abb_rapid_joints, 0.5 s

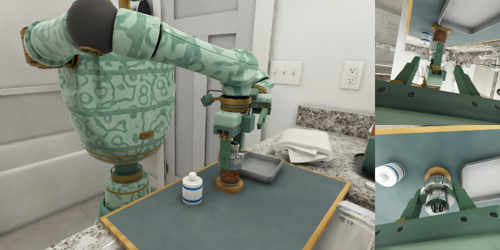R joints 103 6 -109 79 -105 88 -147, 491 1 87, 0 -1 -100, -19 98 -1, 59. L joints 63 66 -73 119 123 -32 139, 447 128 146, 28 -86 -42, 95 30 2, 70. Torso joints 364. Base. Camera 781 -445 323, -67 68 -28, 71 70 1
T_ROB_R: MoveAbsJ [102.5,6.2,-108.9,78.7,-105.3,88.2,-147.0], vmax, fine, tool0;
T_ROB_R: g_MoveTo 58.7;
T_ROB_L: MoveAbsJ [62.8,65.7,-72.6,118.7,122.9,-32.3,139.2], vmax, fine, tool0;
T_ROB_L: g_MoveTo 70.0;
Set_torso [364.1];
Set_base [0.0,0.0,0.0];

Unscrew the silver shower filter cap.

T_ROB_R: MoveAbsJ [102.4,6.4,-108.9,78.7,-104.9,88.1,-149.8], vmax, fine, tool0;
T_ROB_R: g_MoveTo 48.8;
T_ROB_L: MoveAbsJ [60.7,65.6,-72.0,118.9,123.1,-28.4,138.0], vmax, fine, tool0;
Set_base [0.2,0.1,0.0];
